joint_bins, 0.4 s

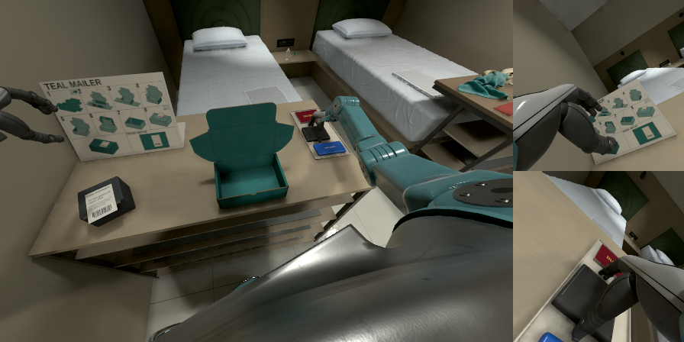R joints 42 38 0 49 35 -55 -8, 574 -571 21, -1 0 -100, 95 -30 -1, 96, tips 15 -13 123, 21 106 124, 4 106 126. L joints 52 40 -23 111 38 -67 35, 613 230 323, 47 -26 -85, -87 4 -49, 57, tips 15 -11 124, 21 -83 126, 4 -83 125. Torso joints 316. Base. Head -27 53. Camera 131 -33 562, 53 -27 -80, -45 -89 0

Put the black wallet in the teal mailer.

128 128 128 127 128 129 127 255 128 127 128 128 128 128 128 128 128 128 128 128 128 128 128 128 152 128 128 128 128 128 128 128 128 128 128 128 128 128 128 128
